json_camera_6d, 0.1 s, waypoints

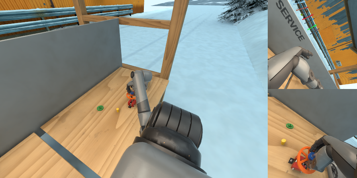R -15 30 837, 1 76 65, -78 -40 49, 30, tips 17 24 123, 26 70 125, 6 70 124, -13 40 66. L -577 148 -54, 18 -71 68, 93 -10 -34, 96, tips 17 13 122, 29 -106 123, 6 -107 125, -18 -107 121. Base. Head -62 41. Camera 706, 0 -76 -65
{"right": {"position": [-0.015, 0.030, 0.837], "rotation": [-0.631, 0.509, -0.586, -0.776, -0.402, 0.486], "gripper": 0.030, "thumb": [0.017, 0.024, 0.123], "index": [0.026, 0.070, 0.125], "middle": [0.006, 0.070, 0.124], "ring": [-0.013, 0.040, 0.066]}, "left": {"position": [-0.577, 0.148, -0.054], "rotation": [-0.311, -0.698, -0.645, 0.934, -0.098, -0.344], "gripper": 0.096, "thumb": [0.017, 0.013, 0.122], "index": [0.029, -0.106, 0.123], "middle": [0.006, -0.107, 0.125], "ring": [-0.018, -0.107, 0.121]}, "base": [0.000, 0.000, 0.000], "head": [-1.077, 0.707]}

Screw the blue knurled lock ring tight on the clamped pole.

{"right": {"position": [-0.015, 0.030, 0.836], "rotation": [0.024, 0.645, -0.764, -1.000, 0.013, -0.020], "gripper": 0.029, "thumb": [0.017, 0.024, 0.123], "index": [0.025, 0.070, 0.125], "middle": [0.006, 0.070, 0.124], "ring": [-0.013, 0.040, 0.067]}, "left": {"position": [-0.577, 0.149, -0.054], "rotation": [-0.311, -0.698, -0.645, 0.934, -0.099, -0.344], "gripper": 0.096, "thumb": [0.017, 0.013, 0.122], "index": [0.029, -0.106, 0.124], "middle": [0.006, -0.107, 0.125], "ring": [-0.018, -0.107, 0.121]}, "base": [0.000, 0.000, 0.000], "head": [-1.070, 0.710]}
